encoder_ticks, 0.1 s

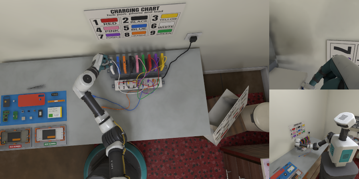R joints 31 22 69 -33 -75 7, 508 -562 1010, -34 -65 -68, 88 -48 2, 1, tips 17 36 125, 16 58 126, 7 45 63, -10 43 55, -22 42 50. Torso joints 430. Base. Camera 165 -430 2091, 13 -11 -99, -70 -71 -1
2396,2298,2833,1667,1198,2128,1,17,36,125,16,58,126,7,45,63,-10,43,55,-22,42,50,430,0,0,2048

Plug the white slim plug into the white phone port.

2395,2298,2830,1667,1200,2129,0,18,48,121,18,44,121,7,45,63,-10,43,55,-22,42,50,430,0,0,2048
